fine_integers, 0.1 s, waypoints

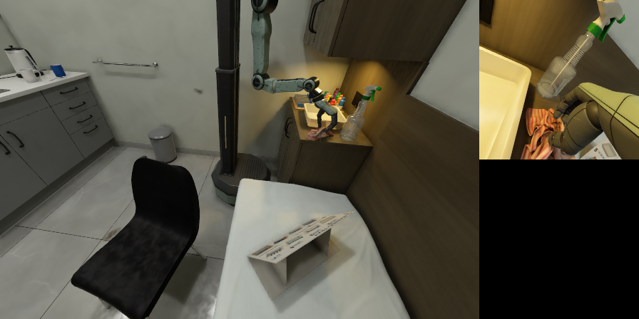R 527 -231 885, 6 -3 -100, 89 -45 7, 30, tips 19 31 149, 29 79 151, 5 80 151, -17 81 146. Base. Camera 164 -1278 1375, -11 78 -62, 99 17 3
52663,-23147,88539,26253,16145,536,3005,1898,3061,14881,2898,7935,15054,522,8016,15055,-1658,8095,14621,0,0,0

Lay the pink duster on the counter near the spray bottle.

52667,-23145,91621,26305,16011,624,4794,1953,2310,14866,2683,8961,14954,523,8865,14994,-1610,8785,14576,-46,0,9
